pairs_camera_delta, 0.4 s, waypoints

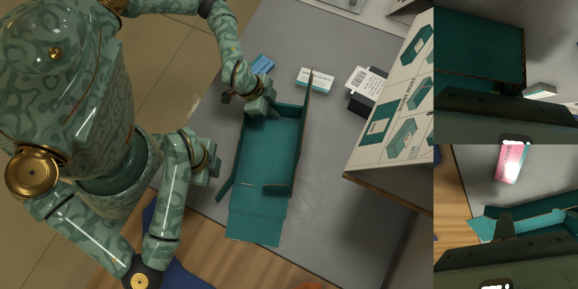R -6 74 1128, 33 33 89, 20 -94 27, 0. L 169 -94 1258, 57 40 71, 22 -91 34, 9. Base. Camera 1161, -10 -38 -92

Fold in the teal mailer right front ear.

R: position x=-5 y=+36 z=+63 rotation rx=-0.2 ry=+4.2 rz=-1.7 grip=+1 | L: position x=+1 y=+1 z=+6 rotation rx=+0.2 ry=+1.0 rz=-0.2 grip=-9 | base forward=+0 left=+0 turn_left=+0.0
